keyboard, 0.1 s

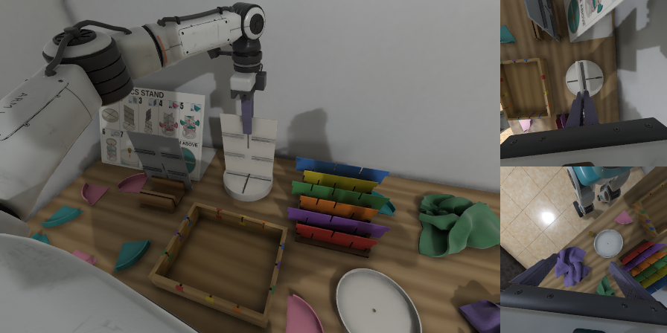R 368 240 -2, 0 100 0, -45 0 89, 128. L -6 348 522, 0 100 -1, 24 1 97, 4. Base. Camera 584, 0 69 72, 100 0 0

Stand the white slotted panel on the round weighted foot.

L> x4
